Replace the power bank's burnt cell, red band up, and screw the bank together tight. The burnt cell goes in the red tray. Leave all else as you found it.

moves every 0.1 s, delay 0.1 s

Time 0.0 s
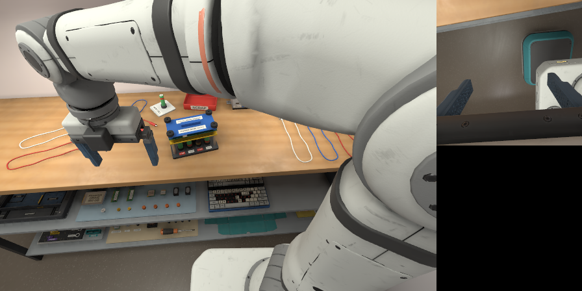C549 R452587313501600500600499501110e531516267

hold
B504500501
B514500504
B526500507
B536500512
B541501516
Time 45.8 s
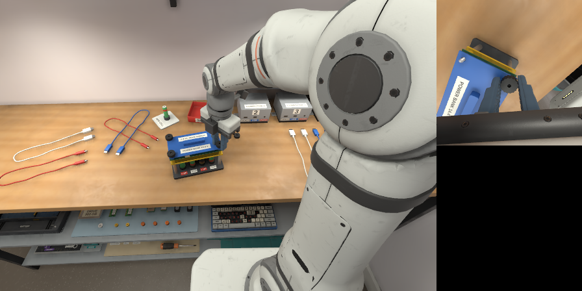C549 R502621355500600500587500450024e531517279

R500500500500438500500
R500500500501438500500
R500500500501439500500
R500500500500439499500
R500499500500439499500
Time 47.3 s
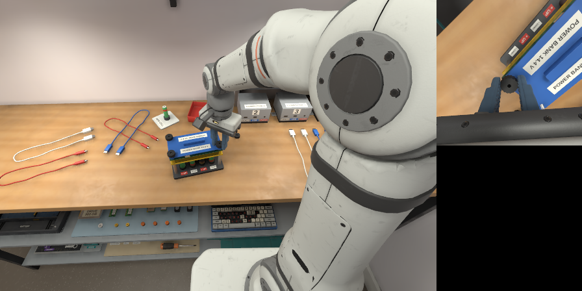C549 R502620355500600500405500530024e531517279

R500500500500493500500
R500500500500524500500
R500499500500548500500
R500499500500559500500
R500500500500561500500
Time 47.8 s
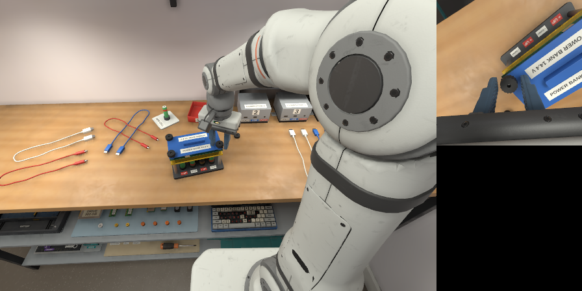C549 R502620355500600500416500554033e531517279

R500500500500561500500
R500500500500561500500
R500500500500560500500
R500500500500560500500
R500500500500561501500
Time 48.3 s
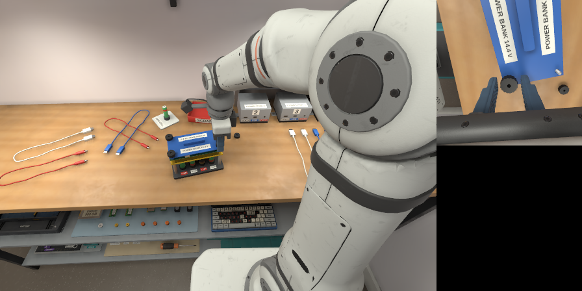C549 R502620355500600500499500600033e531517279

R500500500500561501500
R500500500500561500500
R500500500500561500500
R500500500500561500500
R500499500500561501500
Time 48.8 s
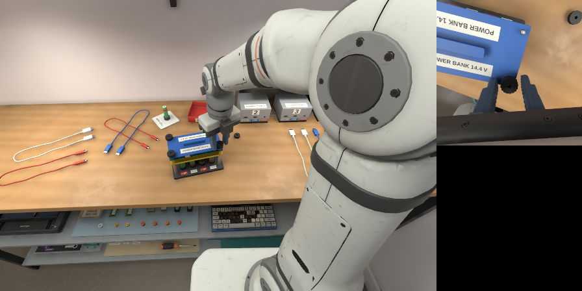C549 R502620355500600500589500545033e531517279

R500499500500560501500
R500500500500560500500
R500500500500561500500
R500500500500561501500
R500500499500561501500
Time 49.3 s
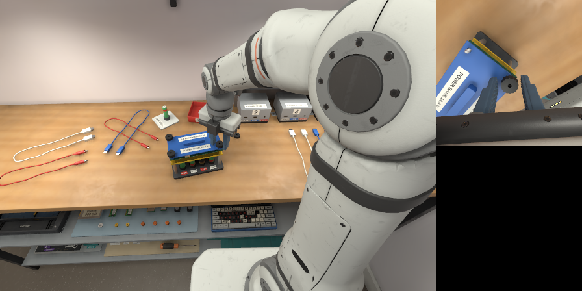C549 R502620355501600500580500440033e531517279

R500500500500561500500
R500500500500561500500
R500500500500561501500
R500500500500561501500
R500500500500557500486
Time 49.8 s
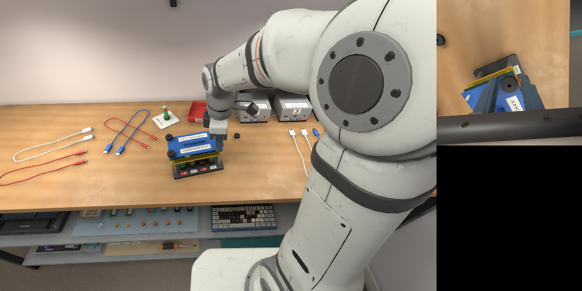C549 R502620355500600500482500402033e531517279

R500499500500537500500
R500499500500516500500
hold
R500500500
R500500500500500500500
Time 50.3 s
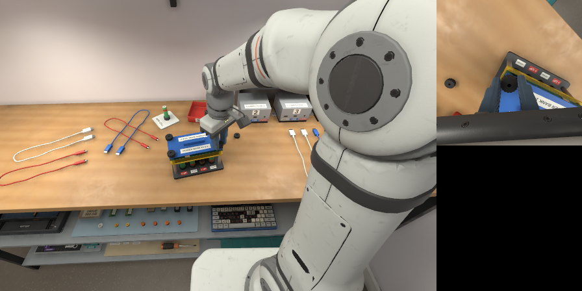C549 R501620355500600500432500427024e531517279

R500500500500500500495
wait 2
R500500500500475500500
R500500500500450500500
R500500500500440500500
R500500500500439500500
R500500500500438500500
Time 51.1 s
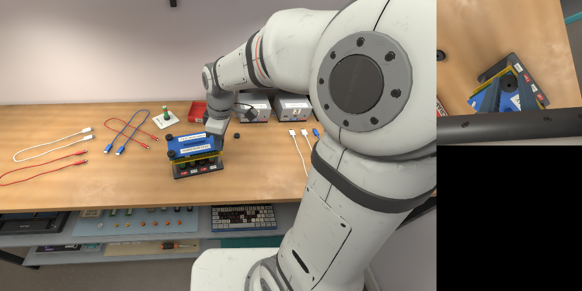C549 R501620355500600500493500400023e531517279

R500500500500438499500
R500500500500439499500
R500500501500439500500
R500500501500439500500
R500500501500439500500
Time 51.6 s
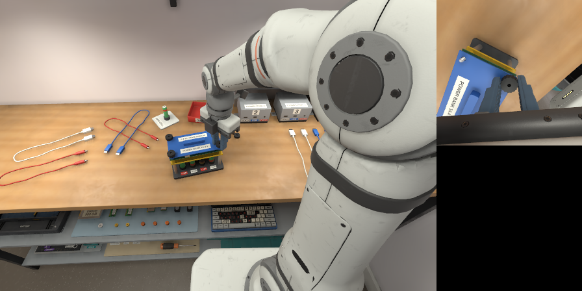C549 R501620355500600500587500450023e531517279

R500500501500438500500
R500500501500438500500
R500500501501439500500
R499500501501439500500
R499500501500438500500
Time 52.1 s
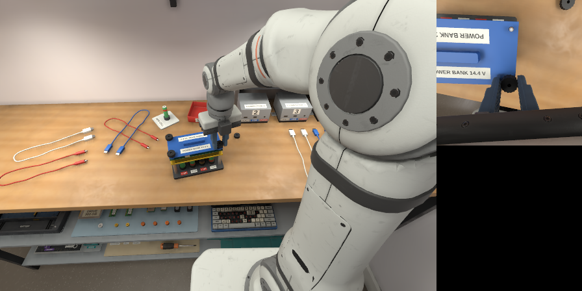C549 R502620355500600500588500547023e531517279

R499500501500438499500
R499500501501439500500
R499500500501439500500
R499500500500438500500
R500500500500438500500
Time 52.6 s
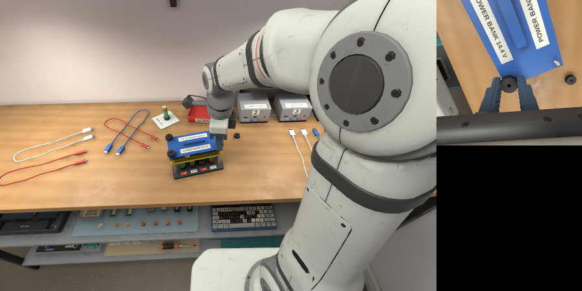C549 R501620355500600500497500600023e531517279

R500500500500439500500
R500500501500439500500
R500500501501438500500
R500500501501443500510
R500500501501465500500
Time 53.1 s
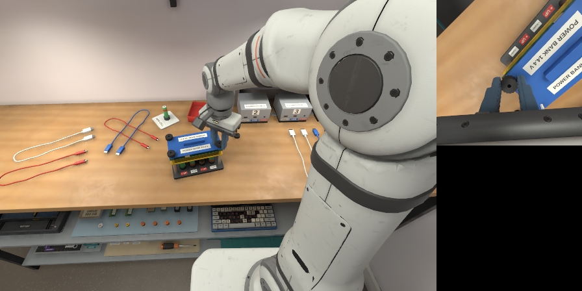C549 R502620355500600500405500530023e531517279

R500500501500492500500
R500500500500524500500
R500500500500548500500
R500500500500559500500
R500500500500561500500
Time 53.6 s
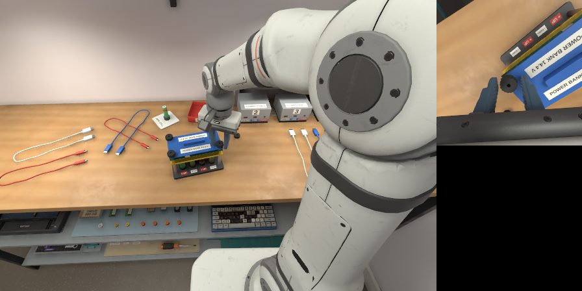C549 R501620355500600500410500544033e531517279

R500500500500561500500
R500500499500561500500
R500500500500561500500
R500500500500561501500
R500500500500560501500
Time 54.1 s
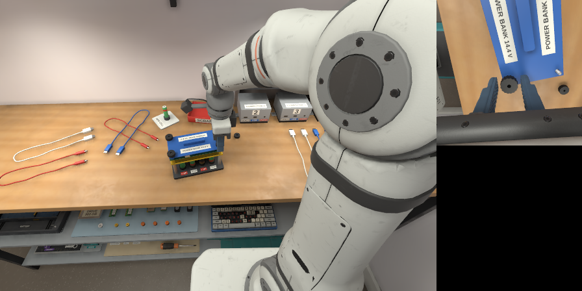C549 R501620355500600500500500600033e531517279

R500499500500560500500
R500499500500561500500
R500500500500561500500
R500500499500561500500
R500500500500561501500
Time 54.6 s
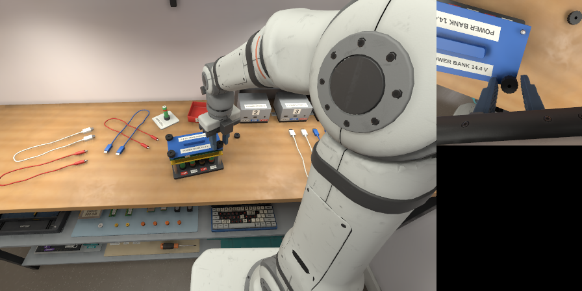C549 R502620355500600500589500545033e531517279

R500500500500561501500
R500500500500561501500
R500500500500561500500
R500500500500560500500
R500499500500560501500
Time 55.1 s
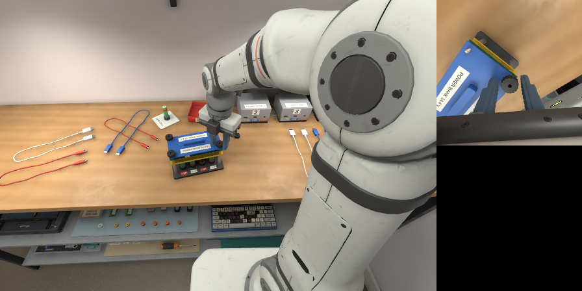C549 R502620355500600500580500440033e531517279

R500499500500561501500
R500500500500561500500
R500500500500561500500
R500500500500561501500
R500500500500557501486
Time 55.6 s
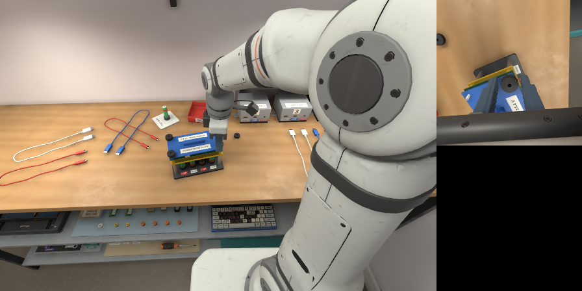C549 R501620355500600500482500402033e531517279

R500500500500537500500
R500500500500516500500
R500499499500504500500
R500500500500501500500
hold
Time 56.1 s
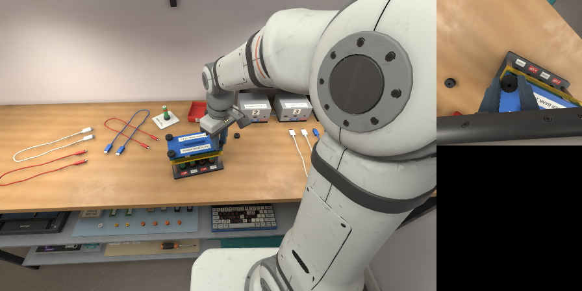C549 R501620355500600500432500427024e531517279

R500500500500500500494
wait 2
R500499500500475500500
R500499500500450500500
R500499500500439500500
R501499500500439499500
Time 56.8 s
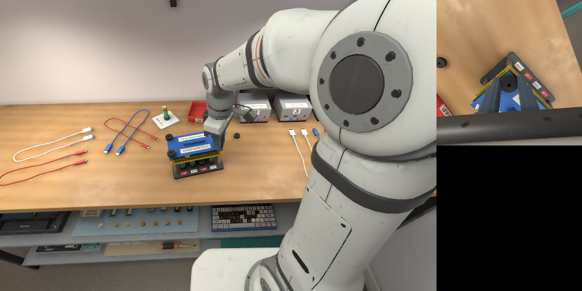C549 R501620355500600500482500402024e531517279

R501499500500439499500
R501499500500439500500
R501499501500438500500
R500499501500438499500
R500499501501439499500
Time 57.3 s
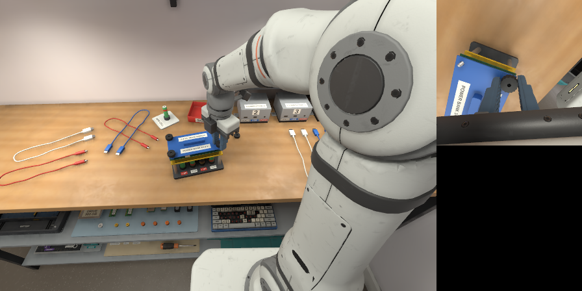C549 R501620355500600499581500441024e531517279

R500499501501439500500
R500499501500438500500
R500499501500438500500
R500499501500439500500
R499499501501439500500
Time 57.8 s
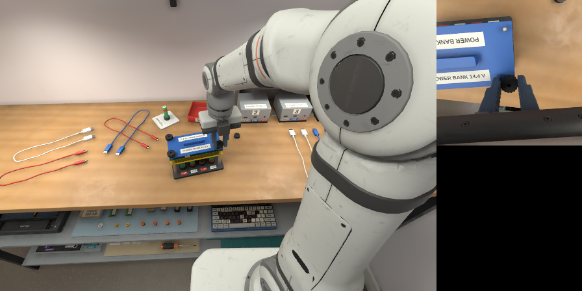C549 R502620355500600499593500537024e531517279

R499499501501439500500
R499499501501438500500
R499499501501438500500
R499499501501439500500
R499499500501439500500
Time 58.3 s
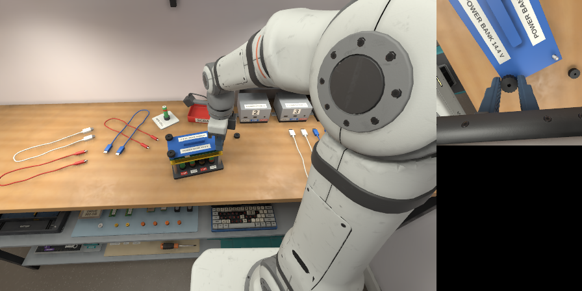C549 R502620355500600499508501600024e531517279

R499499500501438500500
R499499500500438500500
R499499500500439500500
R499499500500439500500
R499499500500443500510
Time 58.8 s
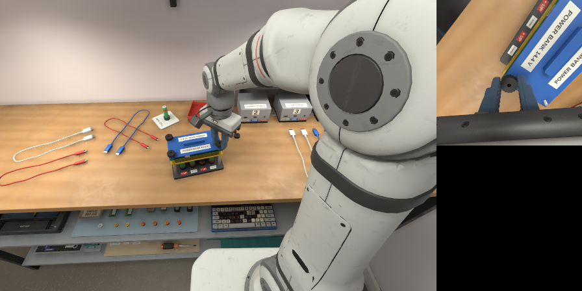C549 R502620355500600500414500551024e531517279

R499499499501465500500
R500500499501492500500
R500500500500524500500
R500500501499548500500
R500500500500559500500
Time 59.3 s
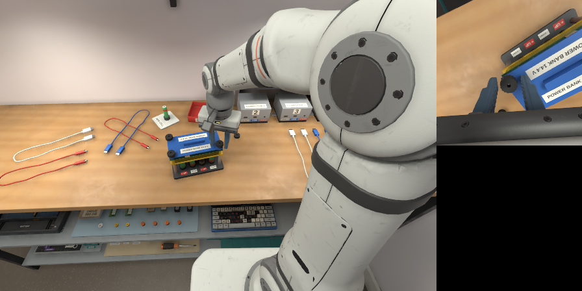C549 R501620355500600500406500534034e531517278

R501500499500560500500
R500500499500561501500
R500500500500561501500
R500500500500561500500
R500499500500561500500
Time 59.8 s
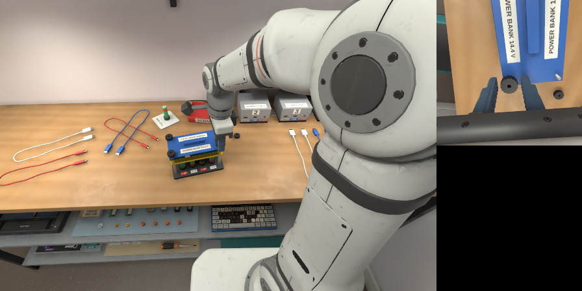C549 R502620355500600500500500600034e531517278

R500500500500561500500
R500500500500560500500
R500500500499560501500
R500500500500561501500
R500500500500561500500
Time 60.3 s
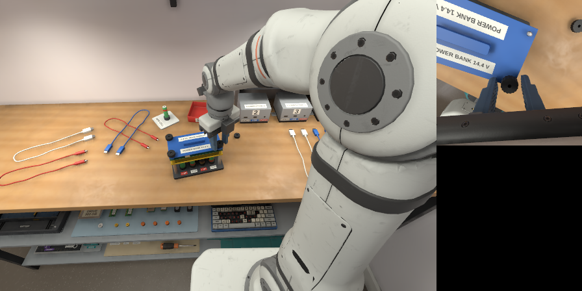C549 R502620355500600500584500555034e531517279

R500499500500561500500
R500499500500561501500
R500500500500561501500
R500500500500561500500
R500500500500561500500
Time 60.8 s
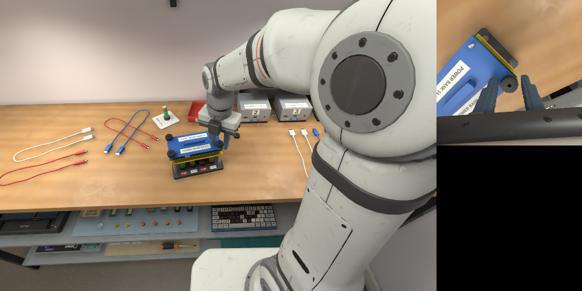C549 R501620355500600500580500440034e531517279

R500500500500560501500
R500500500500560501500
R500500500500561500500
R500500500500561500500
R500499500500561500500
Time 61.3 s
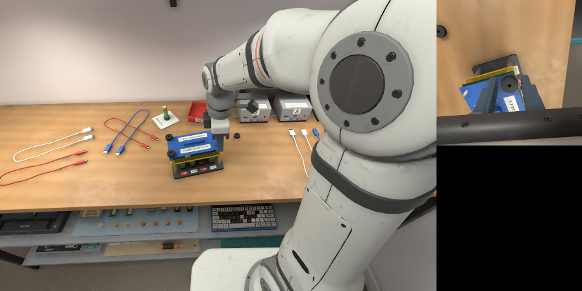C549 R501620355500600500482500402034e531517279

R500500500500557501485
R500500500500538501500
R500500500500516500500
R500499500500504500500
hold
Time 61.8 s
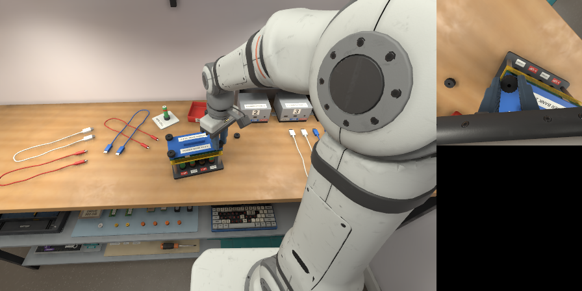C549 R501620355500600500432500427024e531517279

R500499500500500500494
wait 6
R500498500
hold
hold
R500498500500475500500
R500498500500450500500
R500498500500440500500
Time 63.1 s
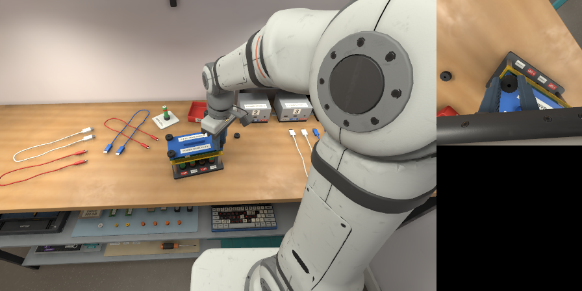C549 R501620355500600500461500408024e531517279

R500498500500439499500
R500498500501438499500
R500498501500438500500
R500498501500439500500
R500498501500439500500
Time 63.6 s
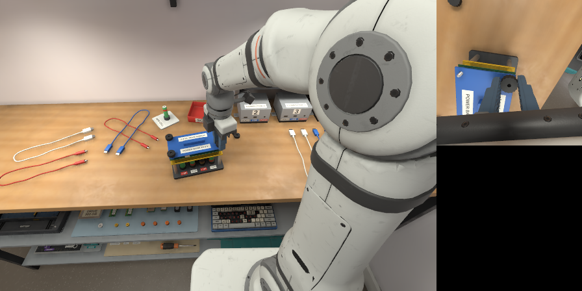C549 R501620355500600499565500424024e531517279

R500498500500439500500
R500498500501439500500
R499498500501438500500
R499498500500438500500
R499498500500438500500
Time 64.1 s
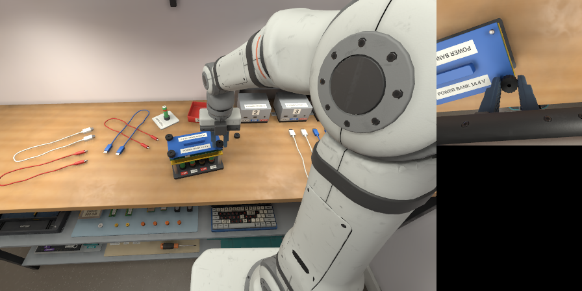C549 R502620355500600500599500515024e531517278

R499498500500439500500
R499498500500439500500
R499498500501439500500
R499498500501438500500
R499498500500438500500
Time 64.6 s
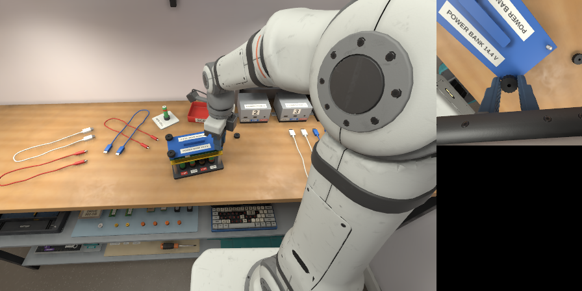C549 R502620355500600500519500598024e531517279

R499498500500439500500
R499498500501439500500
R499498499501438500500
R499498499500438500500
R499499499500439500500
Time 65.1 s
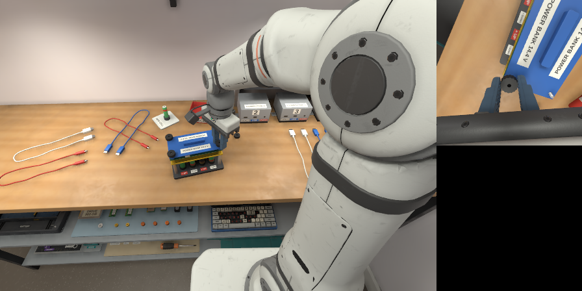C549 R502620355500600500427500568024e531517278

R499500500500443500500
R499500499500463500500
R500499499
R500497499500498500500
hold
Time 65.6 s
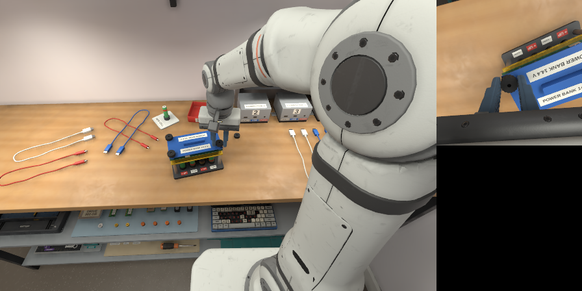C549 R502619355500600500400500509024e531517278

hold
R499499500
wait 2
R500491498500508500500
R501484496500517500500
R503485490500531500500
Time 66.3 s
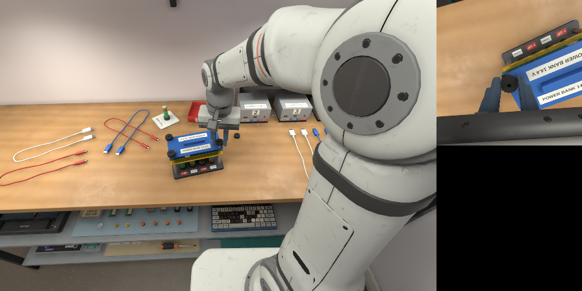C549 R502616355500600500401500516024e532517276

R505492485500544500500
R505497481500550501500
R506499480500551501500
R506500480499551500500
R505501481499551500500
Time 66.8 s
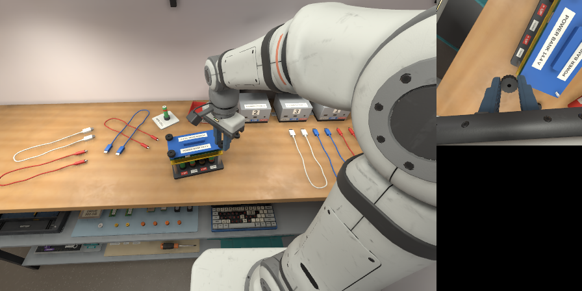C549 R504613346500600501445499583024e536516266

R505502481499551500500
R506504481500551500500
R505508483500551500500
R504513484500551500500
R504521488499551500500
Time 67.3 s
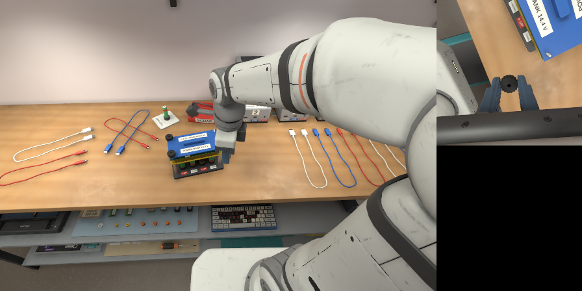C549 R507616336500600500534500594024e539516259

R503530490499551501500
R502541495500548501500
R501547498501544500500
R500546500500539500500
R499539500500532500500
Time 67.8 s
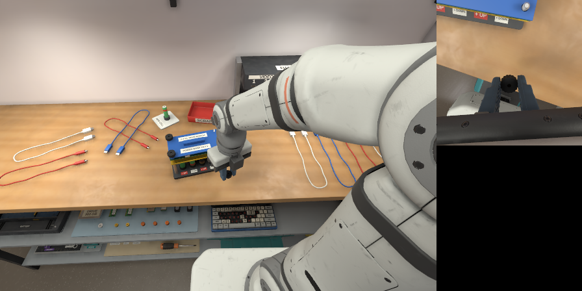C549 R508633333500600500591500542024e536516266

R500527500500520500500
R500516500500509500500
R500507500
R500502500500501500514
hold
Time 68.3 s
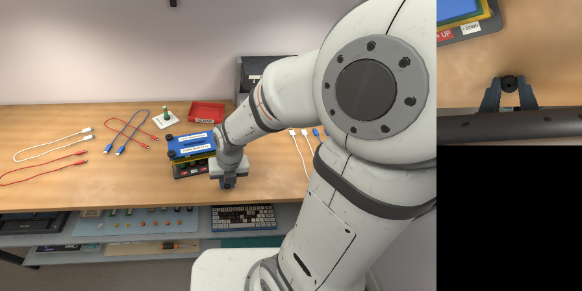C549 R508646333500600499599500511024e531517277

hold
hold
hold
hold
R500487500500504500495
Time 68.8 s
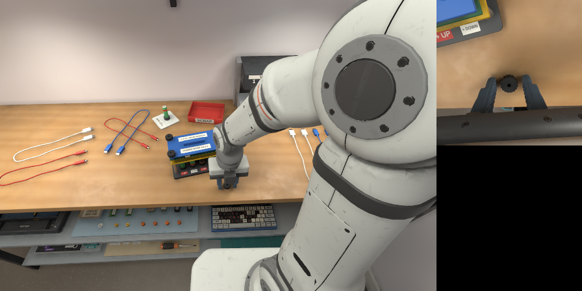C549 R508646333500600500599500510038e531517277

R500473500501509500500
R501458499501519501500
R500450500500530501500
R495446503499539500500
R487450508499543500500
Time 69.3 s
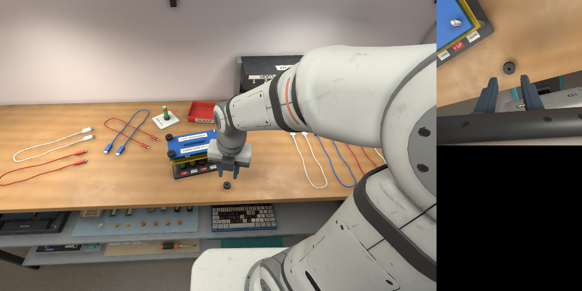C549 R507627333500600501597501476033e536516264

R474463516499546500500
R461478524500548500500
R453492529500547500500
R452498530500545501500
R452501530500544501500
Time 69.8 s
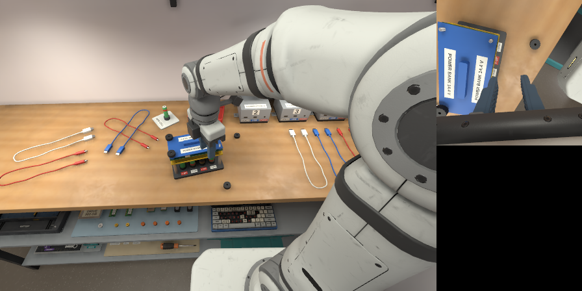C549 R490613344501600500547500412033e534516269

R451501530500544501500
R451501530500543501500
R454501528500541501500
R462501523500534501500
R473501517500525501500
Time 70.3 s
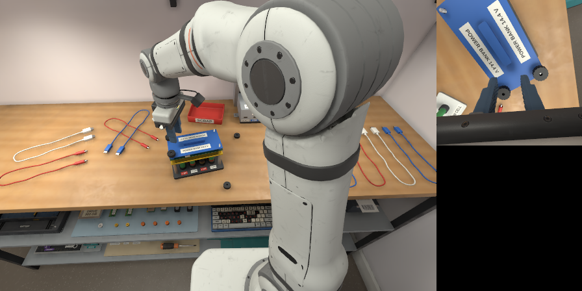C549 R466614359500600500473500404033e519521288

R486500509501514501500
R495500503
R500499500500501500500
hold
R500500500
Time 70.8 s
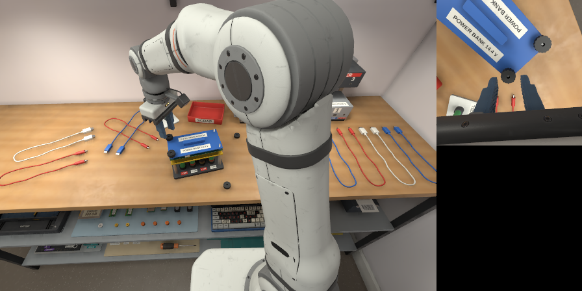C549 R460614363500600500456500410033e514523293

hold
hold
R500501500
hold
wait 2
R500507500
